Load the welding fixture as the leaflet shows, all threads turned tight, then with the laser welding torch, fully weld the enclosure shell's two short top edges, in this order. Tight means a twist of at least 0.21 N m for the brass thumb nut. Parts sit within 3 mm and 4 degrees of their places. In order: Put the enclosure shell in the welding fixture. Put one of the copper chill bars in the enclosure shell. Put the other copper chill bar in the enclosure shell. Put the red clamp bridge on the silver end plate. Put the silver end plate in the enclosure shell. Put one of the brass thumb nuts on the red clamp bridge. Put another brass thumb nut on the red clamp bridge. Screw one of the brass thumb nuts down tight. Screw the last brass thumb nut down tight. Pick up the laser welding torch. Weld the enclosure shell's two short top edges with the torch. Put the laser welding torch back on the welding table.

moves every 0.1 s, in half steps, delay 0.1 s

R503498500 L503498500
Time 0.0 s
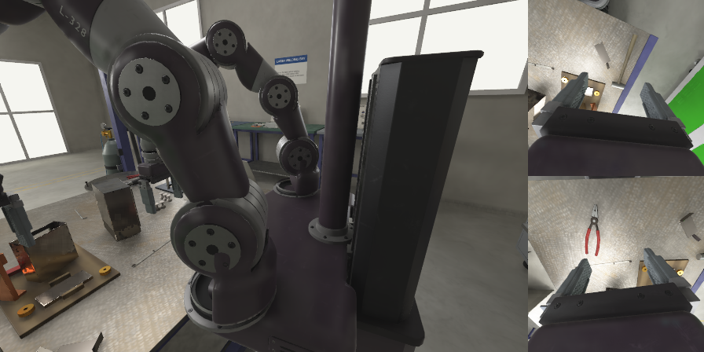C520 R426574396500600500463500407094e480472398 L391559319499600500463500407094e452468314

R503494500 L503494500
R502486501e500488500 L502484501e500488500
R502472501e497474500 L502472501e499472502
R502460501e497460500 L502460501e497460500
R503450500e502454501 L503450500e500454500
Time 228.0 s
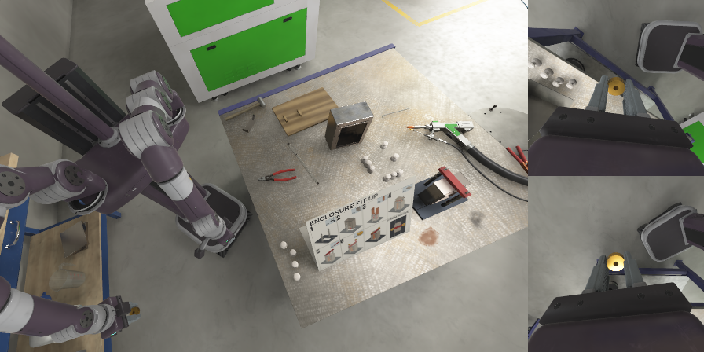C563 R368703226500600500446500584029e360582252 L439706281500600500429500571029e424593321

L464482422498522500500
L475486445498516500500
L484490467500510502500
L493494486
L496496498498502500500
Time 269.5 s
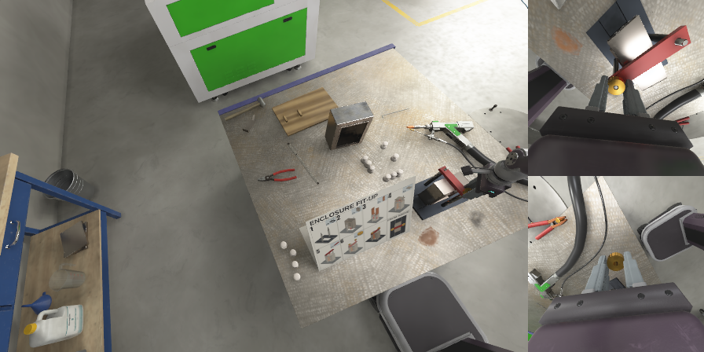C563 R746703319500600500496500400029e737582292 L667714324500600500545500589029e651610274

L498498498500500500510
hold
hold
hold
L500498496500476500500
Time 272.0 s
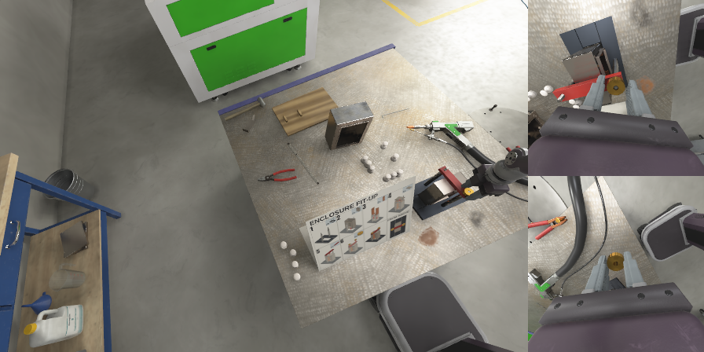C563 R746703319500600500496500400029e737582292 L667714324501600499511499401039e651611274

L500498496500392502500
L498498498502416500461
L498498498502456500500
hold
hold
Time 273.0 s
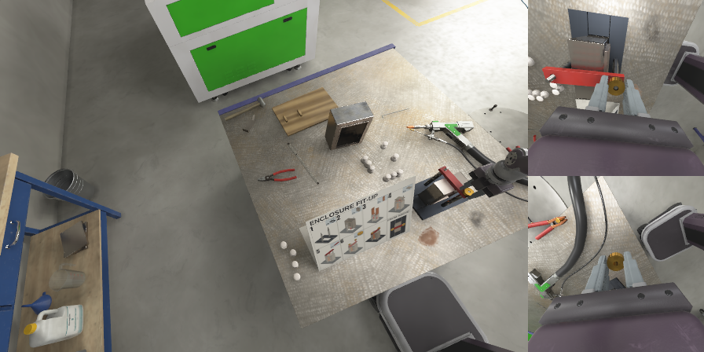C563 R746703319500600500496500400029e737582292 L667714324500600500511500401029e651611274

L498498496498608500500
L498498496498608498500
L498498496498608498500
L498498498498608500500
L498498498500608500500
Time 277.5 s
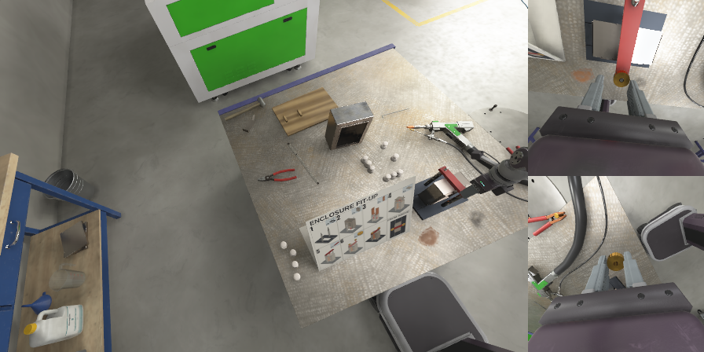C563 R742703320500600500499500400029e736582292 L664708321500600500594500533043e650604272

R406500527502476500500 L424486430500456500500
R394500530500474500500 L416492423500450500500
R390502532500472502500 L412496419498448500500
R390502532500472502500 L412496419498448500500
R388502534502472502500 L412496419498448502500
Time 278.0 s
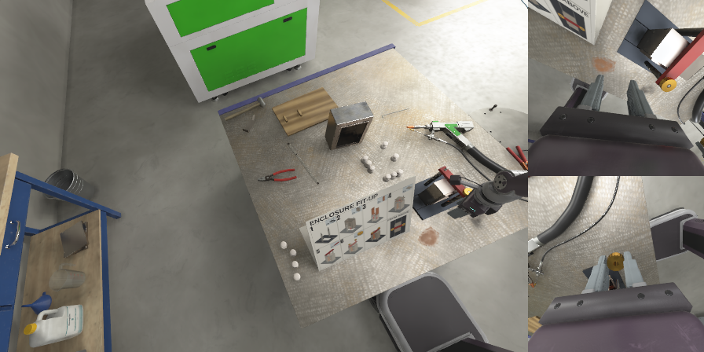C563 R714704328501600499523499403029e715584297 L641705302501600501570499571043e636587266

R388500534502472502500 L412496419498448502500
R388502532502472502500 L412498419498450502500
R388502534502472502500 L412498419498450502500
R388502534500474502500 L412498419498448502500
R388502534500474502500 L412496419500448502500
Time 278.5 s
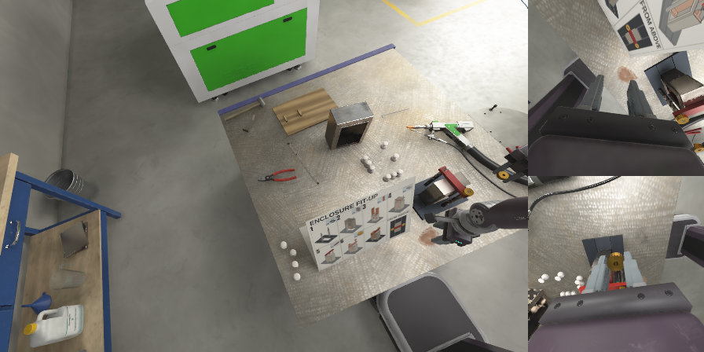C563 R686705337501600500546500411029e697591299 L618705282500600500531499595043e621581260

R390502534502472502500 L414496421500448502500
R392502532502472502500 L416498421498450500500
R400502531502474502500 L420498426498452500500e428494470
R415502525500478502500 L427498434498456502500e436494468
R439500519502484502500 L445498449498466502500e449498473
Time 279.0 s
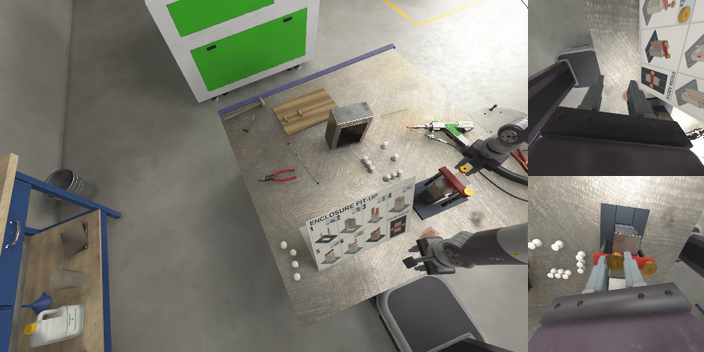C563 R659706345500600500565500424029e683602300 L597704263500600500488500599043e603578251

R463500512502492502500 L464498464500478500500e467498478
R484498505500496500500 L481496483500488500500e483500487
R496498500500498500500 Le494502496
hold
hold
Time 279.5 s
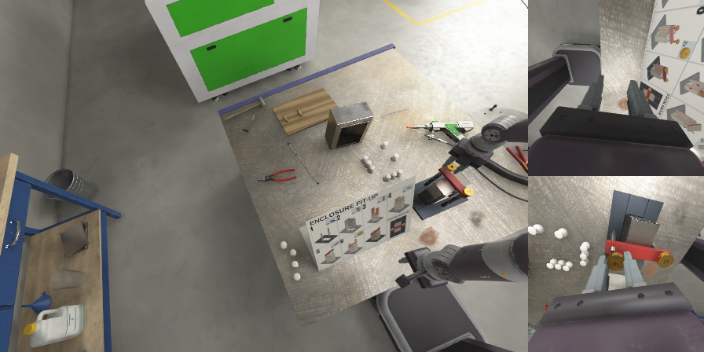C563 R654706347500600500568500427029e681605300 L592704259500600500477500597043e598578247

hold
hold
L502498496
hold
hold
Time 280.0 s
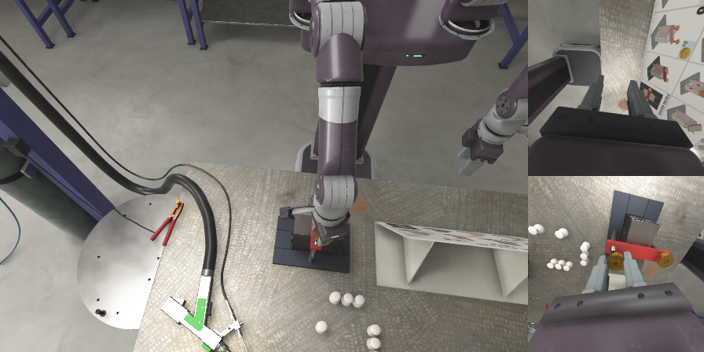C559 R529691322500600500476500597029e528589377 L626688370500600500472500404043e626562382

hold
hold
hold
L498498501
L496498502
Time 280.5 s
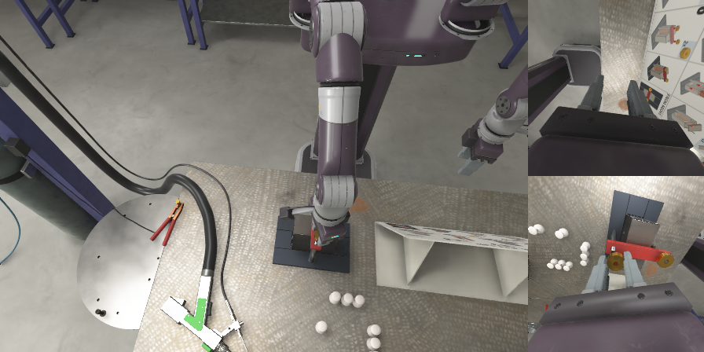C559 R529691322500600500476500597029e528589377 L626688370500600500472500404043e626562382

hold
hold
hold
R498500501
R495504498
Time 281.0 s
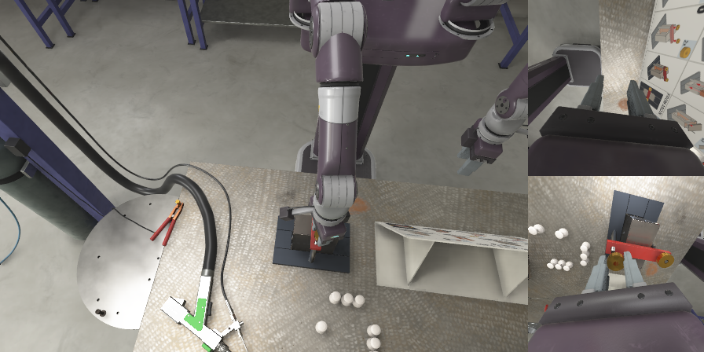C559 R529691322500600500476500597029e528590377 L625688370500600500472500404043e625562382

R494506496
R494506496
R495508498
R495508498
R496508500
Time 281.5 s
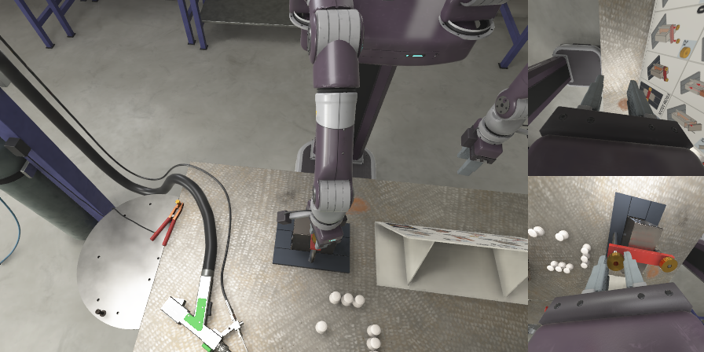C559 R527693321500600500476500597029e527593376 L625688370500600500472500404043e625562382

R498508501
R498510501
R500510500
R499510503
R499508503
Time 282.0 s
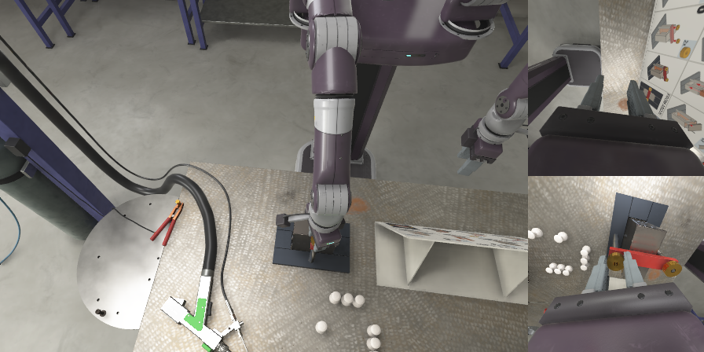C559 R527696321500600500476500597029e527596376 L625688370500600500472500404043e625562382

R498508501
R499498503
hold
hold
hold
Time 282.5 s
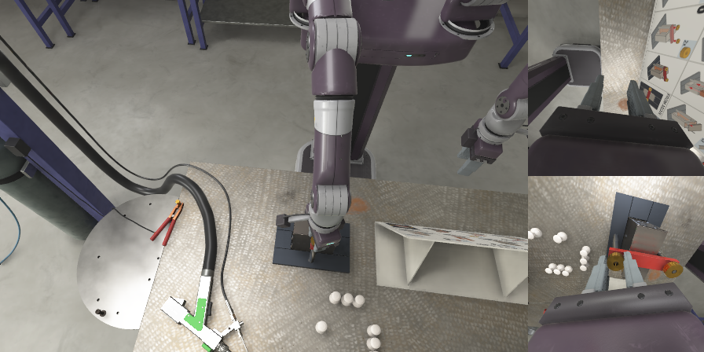C559 R527696321500600500476500597029e527596376 L625688369500600500472500404043e625562382

hold
hold
R498498501500544500500
R498498501500588500500
R498498501498610501500
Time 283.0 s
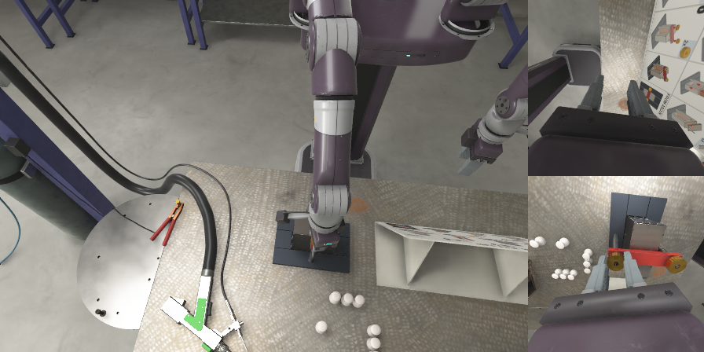C559 R527696321500600500505500600029e527596376 L625688370500600500472500404043e625562382

R497498499498610501500
R497498499500610500500
R497498499498610501500
R497498499498610501500
R497498499498610501500
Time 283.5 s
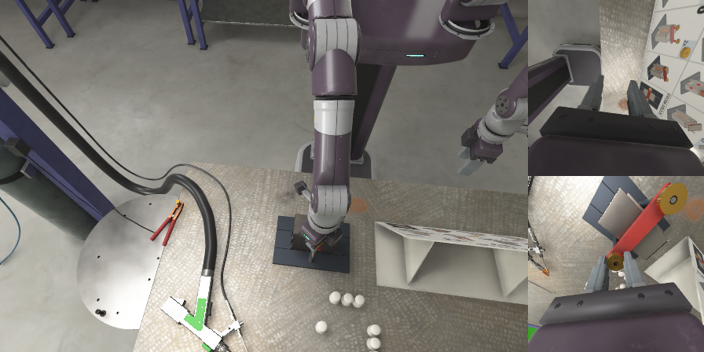C559 R527696321500600500587500550029e527596376 L625688370500600500472500404043e625562382

R497498499498612501500
R497498499498610501500
R497498499498610501500
R496498500499610503500
R496498500499610503500
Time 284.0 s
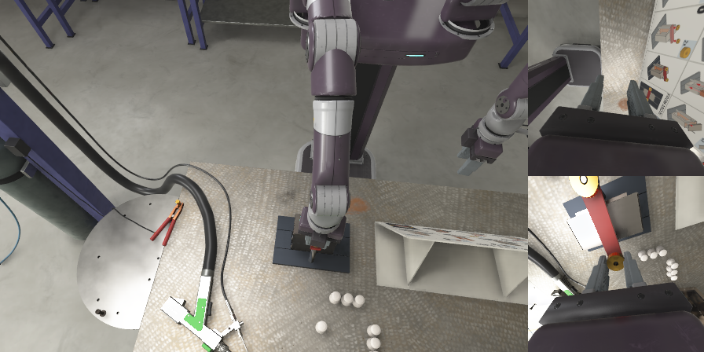C559 R527697321500600500589500455029e527596376 L625688370500600500472500404043e625562382

R496498500499610503500
R496498500498610501500
R496498500498610501500
R496498502501612502500
R496498502499604503500
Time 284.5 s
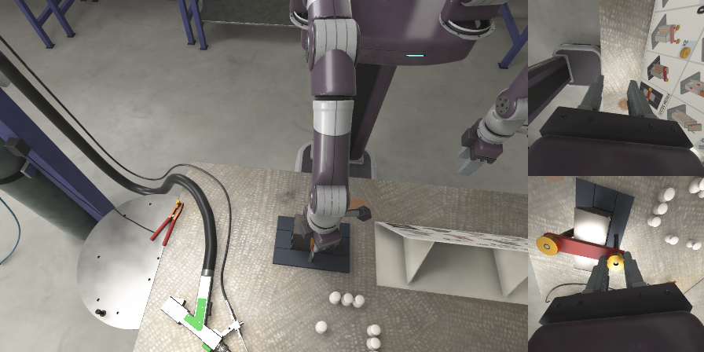C559 R527697321500600500510500401029e527596376 L626688370500600500472500404043e625562382

R496498502499566503500
R496498502500526500500
hold
hold
R499498503500500500500
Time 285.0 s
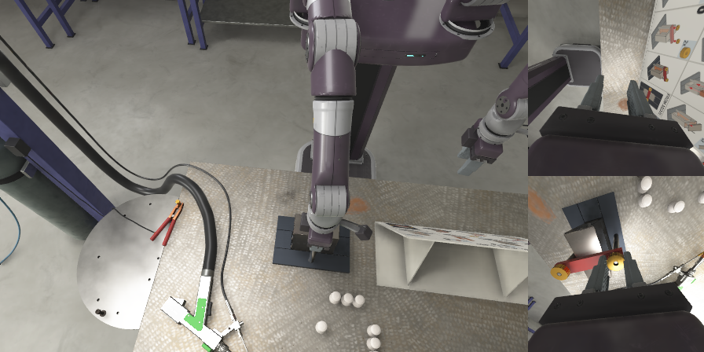C559 R527697321500600500480500402029e527596376 L626688370500600500472500404043e625562382

hold
hold
hold
R499498503500500500510
hold
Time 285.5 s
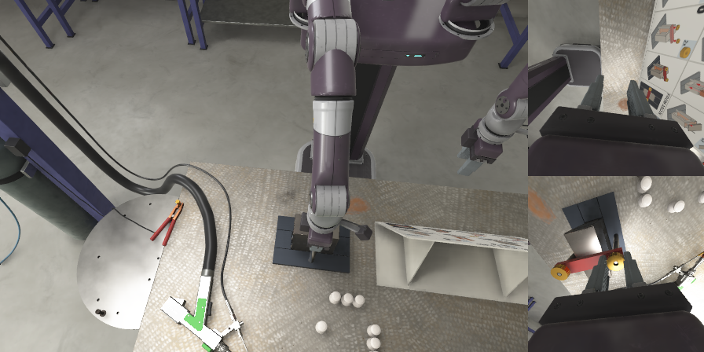C559 R527697321500600500480500402039e527596376 L625688370500600500472500404043e625562382

R499498503500496500500
R498498501500462500500
R498498501500422500500
R498498501500398500500
R501498502500392500500
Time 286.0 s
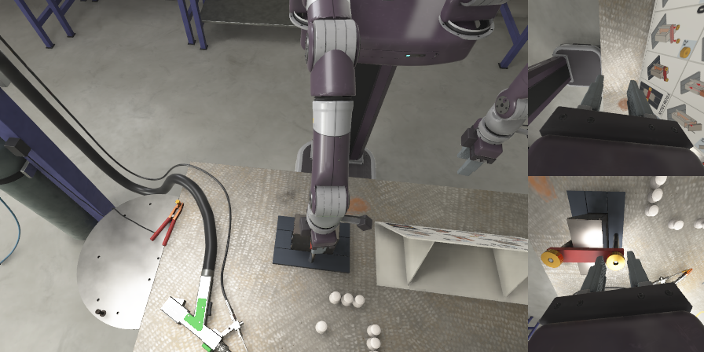C559 R526697321500600500526500403039e527596376 L625688370500600500472500404043e625562382

R501498502500390500500
R501498502500390500500
R501498502499392498500
R499498503499392498500
R499498503500390500500
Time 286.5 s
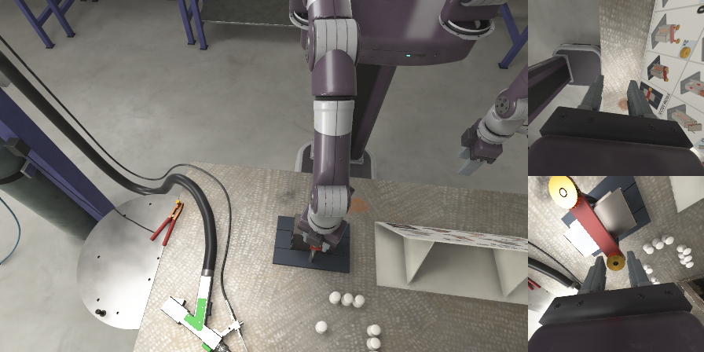C559 R527697321500600499595500468039e527596376 L625688370500600500472500404043e625562382

R499498503500390500500
R500498504502392499500
R499498503502392499500
R501498502500392500500
R501498502498392501500
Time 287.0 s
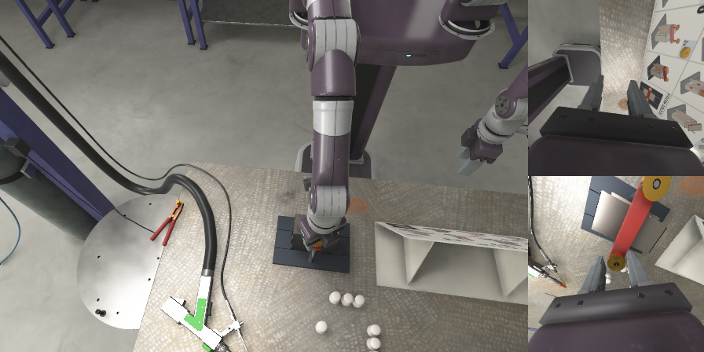C559 R527697321500600500585500553039e527596376 L625688370500600500472500404043e625562382

R499498503500390500500
R499498503500390500500
R499498503500392500500
R501498502500392500500
R499498503500392500500
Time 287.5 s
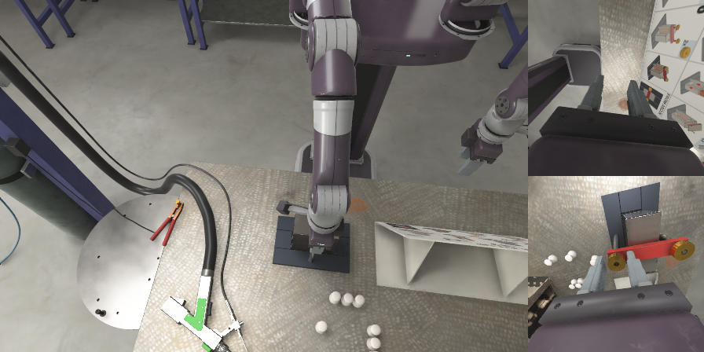C559 R527697321500600500494500600039e527596376 L625688370500600500472500404043e625562382

R499498503499390498500
R499498503499390498500
R499498503500394500461
R499498503500428500500
R501498502500468500500
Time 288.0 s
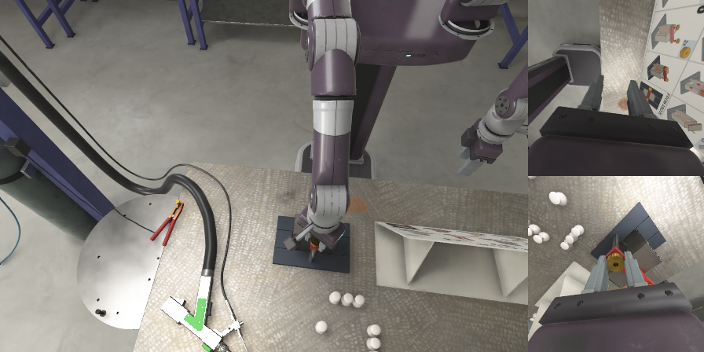C559 R527697321500600500418500558029e527596376 L625688370500600500472500404043e625562382

hold
R499498503500504500500
R499498503500536500500
R499498503500578500500
R499498503500602500500
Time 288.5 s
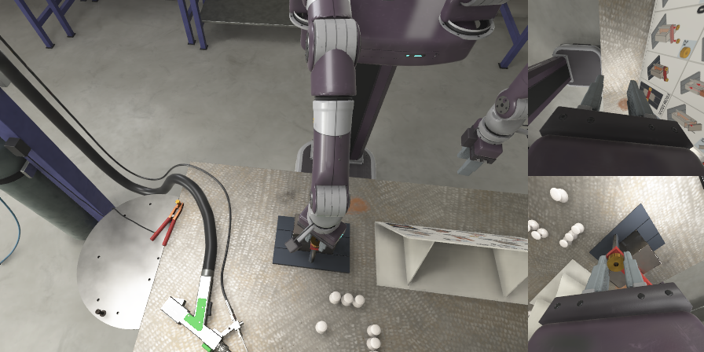C559 R527697321500600500434500575029e527596376 L625688370500600500472500404043e625562382

R501498502500608500500
R501498502500608500500
R501498502500610500500
R501498502500610500500
R500498500501608502500
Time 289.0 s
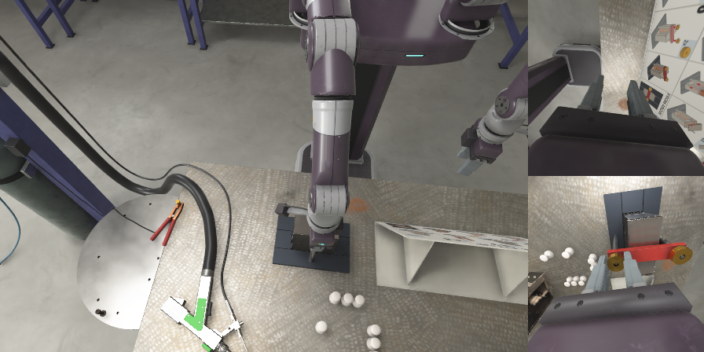C559 R527697321500600500526500597029e527596376 L625688370500600500472500404043e625562382

R500498500501608502500
R500498500498610501500
R500498500498610501500
R500498500498608501500
R500498500498608501500
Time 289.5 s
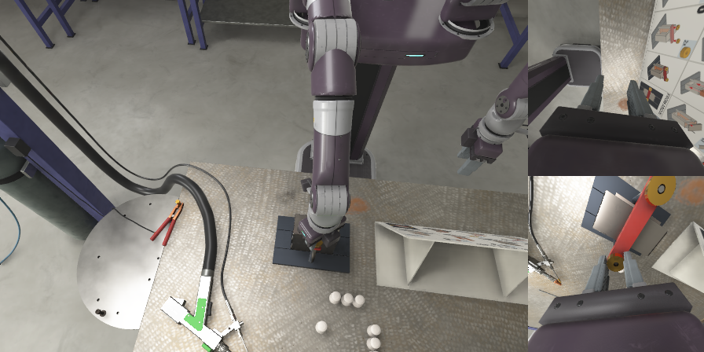C559 R527697321500600500594500533029e527596376 L625688370500600500472500404043e625562382

R499498498498610501500
R499498498498610501500
R497498499498608501500
R497498499499608503500
R497498499499608503500
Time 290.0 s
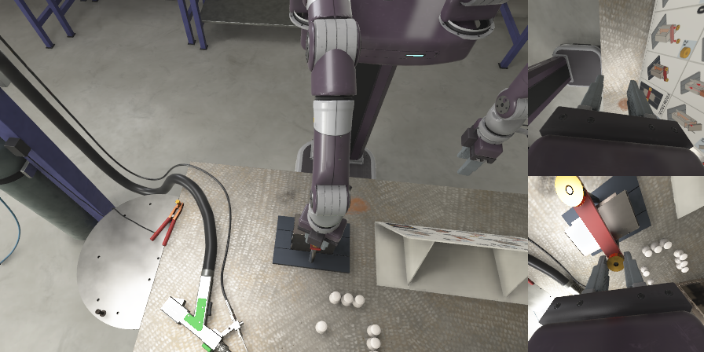C559 R527697321500600500580500440029e527596376 L626688370500600500472500404043e625562382

R497498499498610501500
R497498499498610501500
R497498499500608500500
R497498499498606501500
R496498502499574503500
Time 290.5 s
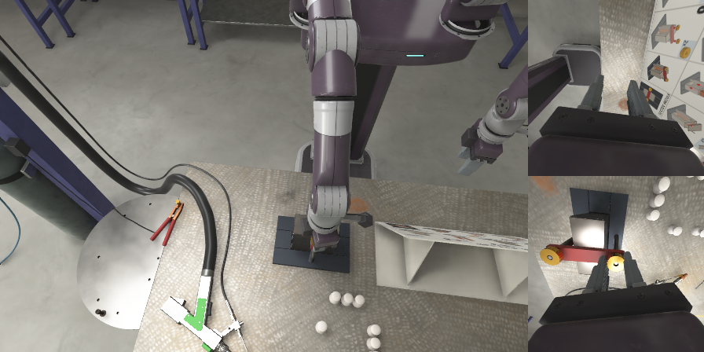C559 R527697321501600500504500400029e527596376 L626688370500600500472500404043e625562382

R496498502501532502500
hold
hold
R496498502500500500510
hold
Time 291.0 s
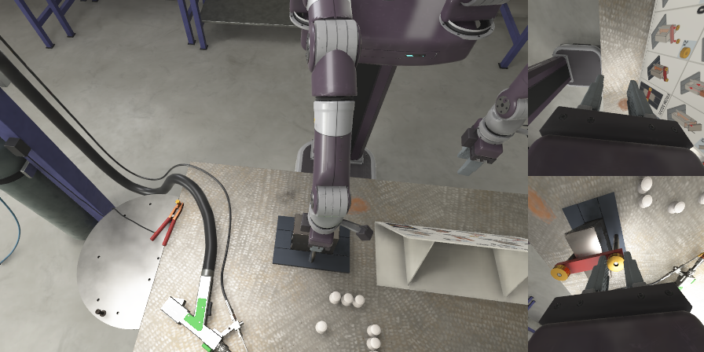C559 R527697321500600500480500402037e527597376 L626688370500600500472500404043e625562382

hold
hold
R501498502500496500500
R501498502500464500500
R501498502500422500500
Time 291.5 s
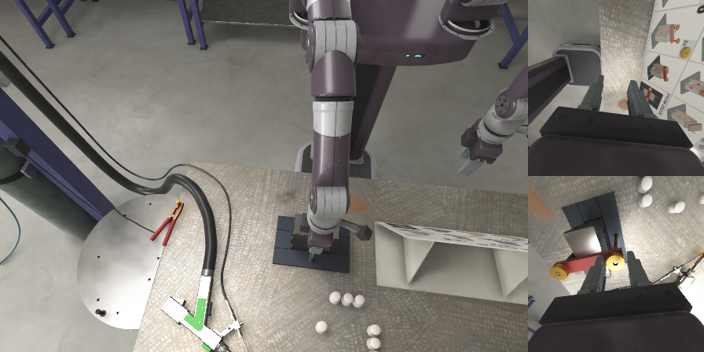C559 R527697321500600501490501401039e527597376 L625688370500600500472500404043e625562382

R499498503500398500500
R499498503499392498500
R499498503499390498500
R499498503500390500500
R499498503500392500500
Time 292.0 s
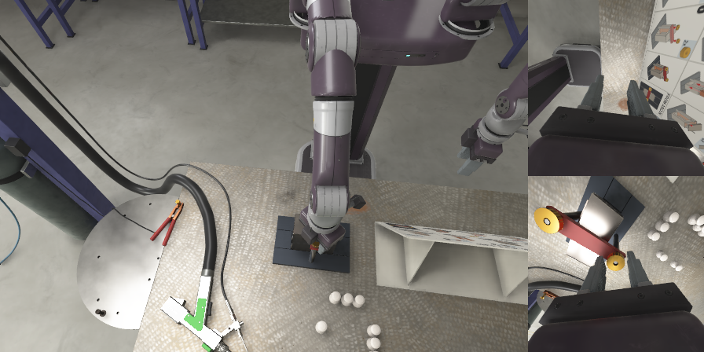C559 R527697321500600500575500434039e527596376 L625688370500600500472500404043e625562382

R501498502500392500500
R499498503500392500500
R499498503502390499500
R499498503502390499500
R501498502500392500500
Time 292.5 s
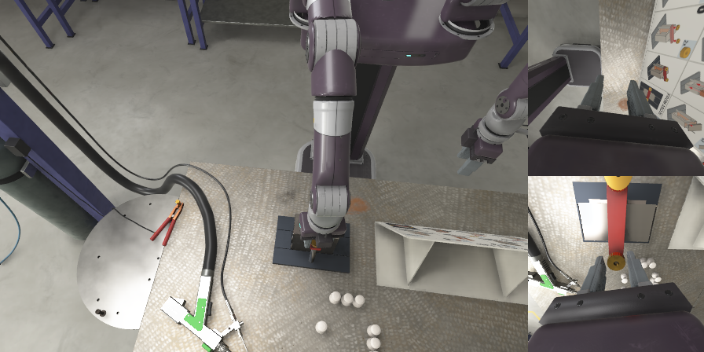C559 R527697321500600500597500526039e527596376 L625688370500600500472500404043e625562382

R501498502500392500500
R499498503500392500500
R499498503499392498500
R499498503499392498500
R499498503500390500500
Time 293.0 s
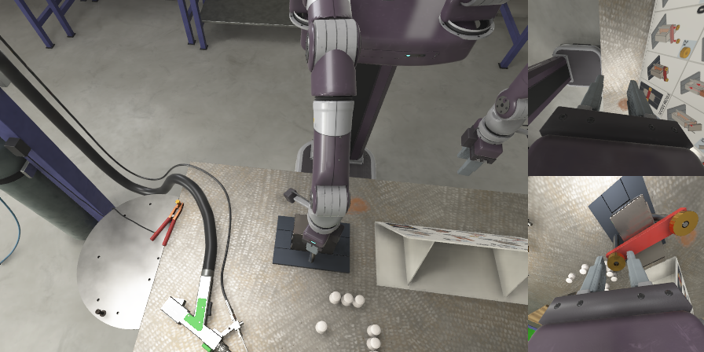C559 R527697321500600500542500591039e527596376 L625688370500600500472500404043e625562382

R499498503500390500500
R501498502500392500500
R501498502500392500500
R501498502500392500500
R499498503499394498461
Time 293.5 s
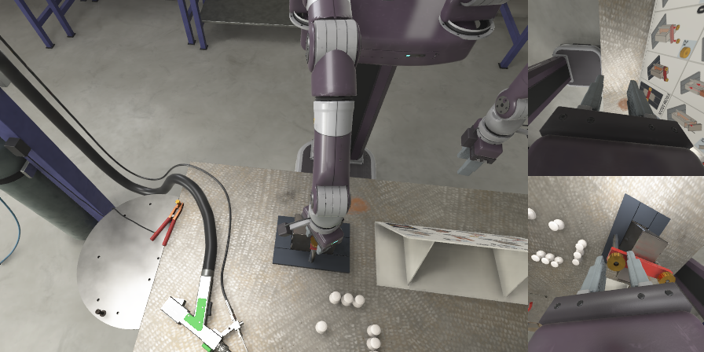C559 R527697321500600500439500580039e527596376 L625688370500600500472500404043e625562382

R499498503499426498500
R498498501500468500500
hold
R498498501500502500500
R498498501498536501500
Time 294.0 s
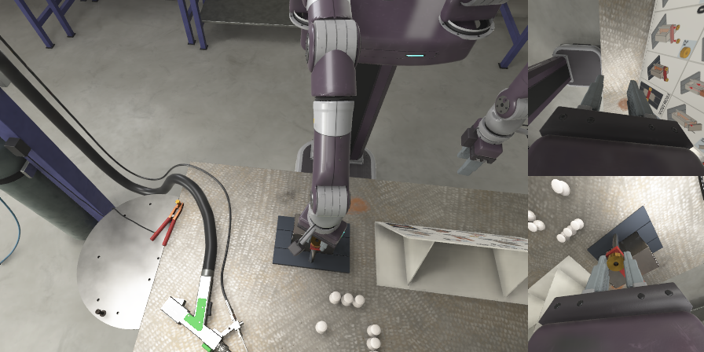C559 R527697321500600500417500555029e527597376 L625688370500600500472500404043e625562382

R498498501498578501500
R498498501500604500500
R498498501500608500500
R498498501498610501500
R498498501498610501500
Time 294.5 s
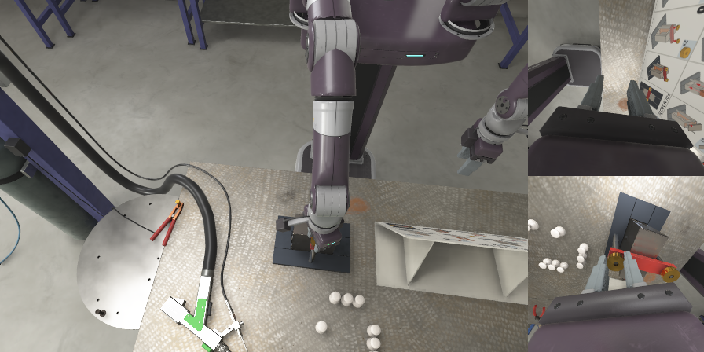C559 R527697321500600500476500597029e527596376 L625688370500600500472500404043e625562382

R498498501501610502500
R498498501500610500500
R498498501498610501500
R498498501498610501500
R498498501500608500500
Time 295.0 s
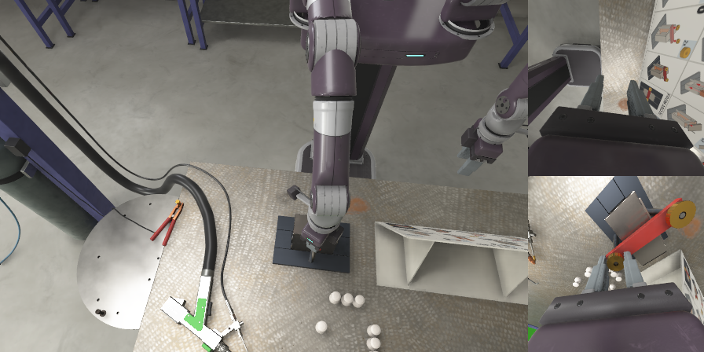C559 R527697321500600500575500566029e527596376 L625688370500600500472500404043e625562382

R498498501501608502500
R498498501499610503500
R498498501498610501500
R498498501498608501500
R498498501498608501500
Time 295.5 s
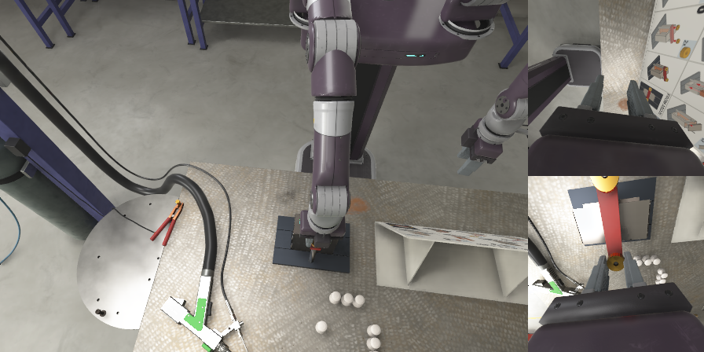C559 R527697321500600500597500475029e527597376 L625688370500600500472500404043e625562382

R498498501498610501500
R498498501501610502500
R498498501501608502500
R498498501499608503500
R498498501498608501500
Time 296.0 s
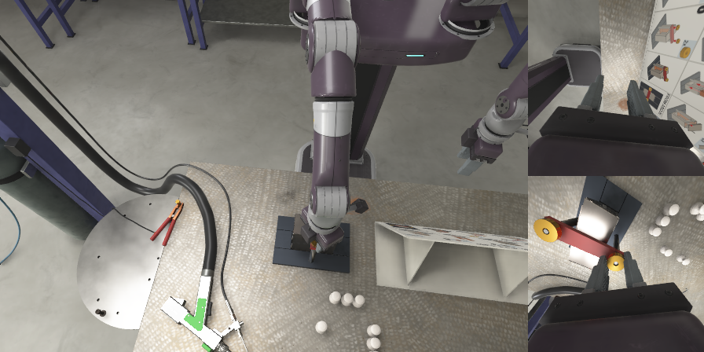C559 R527697321500600500533500406029e527597376 L625688370500600500472500404043e625562382

R498498501498606501500
R498498501500574500500
R498498501500532500500
hold
hold
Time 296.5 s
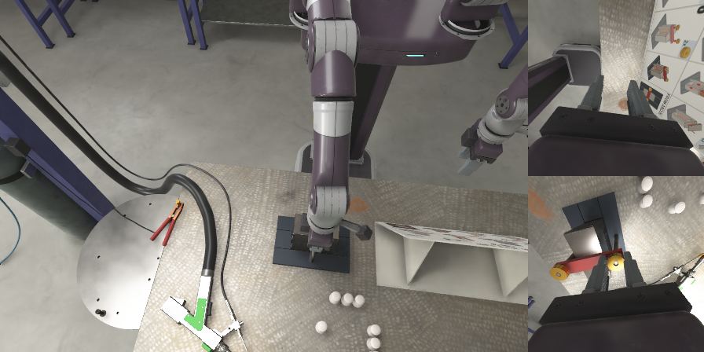C559 R527697321500600500481501402029e527597376 L625688370500600500472500404043e625562382

R498498501500500500510
hold
hold
hold
R502498504500496500500
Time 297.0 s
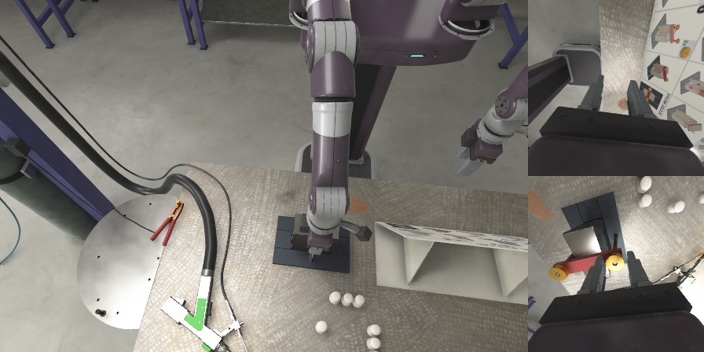C559 R526697321500600501481501402039e527597376 L625688370500600500472500404043e625562382

R502498504500464500500
R502498504500422500500
R499498503500398500500
R499498503500392500500
R499498503499392498500
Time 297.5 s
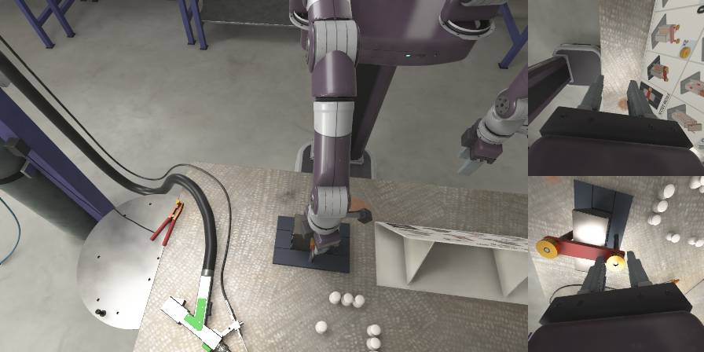C559 R527697321500600500544501410039e527597376 L625688370500600500472500404043e625562382

R499498503499392498500
R499498503500392500500
R499498503500390500500
R501498502500390500500
R499498503500392500500
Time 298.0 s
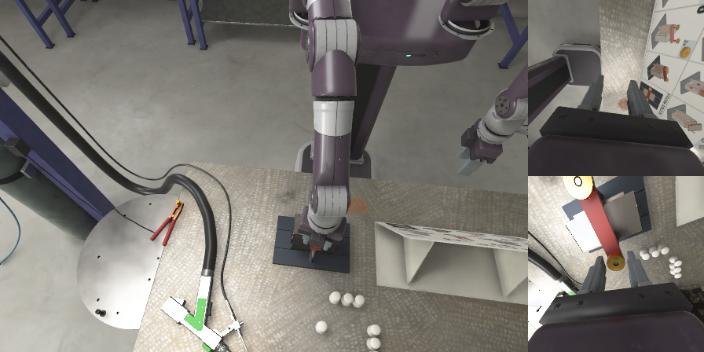C559 R527697321500600500599500487039e527596376 L625688370500600500472500404043e625562382

R499498503500392500500
R499498503500392500500
R501498502500390500500
R501498502500390500500
R499498503500392500500
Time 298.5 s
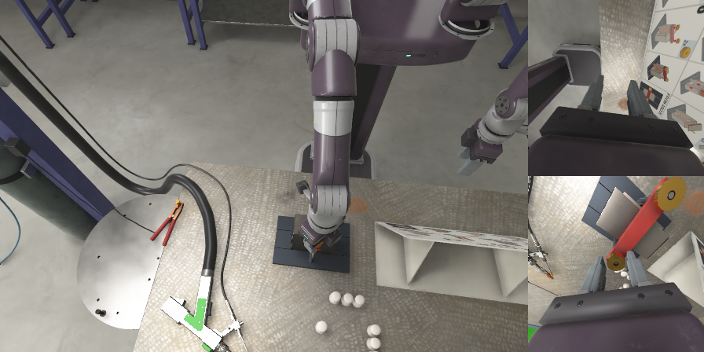C559 R527697321500600500573500568039e527596376 L625688370500600500472500404043e625562382

R499498503500392500500
R499498503500392500500
R499498503500392500500
R499498503500390500500
R499498503500390500500
